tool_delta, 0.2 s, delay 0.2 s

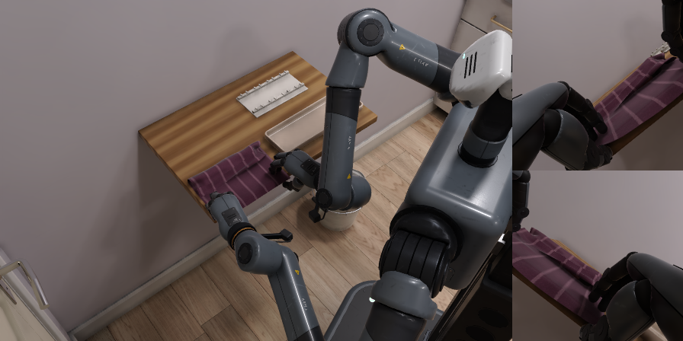R 47 1027 816, -41 81 41, -57 -58 58, 27, tips 17 18 123, 25 64 124, 6 61 125, -13 40 67. L -94 1030 710, -29 81 50, 40 58 -71, 15, tips 17 -29 124, 25 -61 125, 6 -61 125, -13 -40 66. Base. Camera 1887, -1 78 63, 100 1 0

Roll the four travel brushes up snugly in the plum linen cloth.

R500497496500500500493t500500500i500494500m500491500r500500499 L500502496500500500485t500492500i499509500m500509499r500500499 B500500500
